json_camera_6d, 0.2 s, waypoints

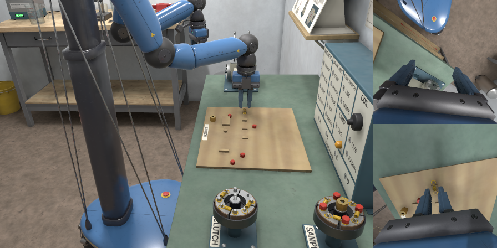R 220 -77 1240, 5 87 48, 99 2 -13, 21. L 53 -299 1444, 5 87 49, -30 -45 84, 94. Base. Camera 593, -5 -87 -48
{"right": {"position": [0.220, -0.077, 1.240], "rotation": [0.122, -0.485, 0.866, 0.991, 0.019, -0.129], "gripper": 0.021}, "left": {"position": [0.053, -0.299, 1.444], "rotation": [-0.952, 0.191, -0.241, -0.303, -0.449, 0.840], "gripper": 0.094}, "base": [0.000, 0.000, 0.000]}

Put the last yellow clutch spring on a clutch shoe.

{"right": {"position": [0.221, -0.065, 1.247], "rotation": [0.135, -0.485, 0.864, 0.990, 0.025, -0.141], "gripper": 0.021}, "left": {"position": [0.054, -0.299, 1.444], "rotation": [-0.952, 0.191, -0.241, -0.303, -0.449, 0.841], "gripper": 0.094}, "base": [0.000, 0.000, 0.000]}
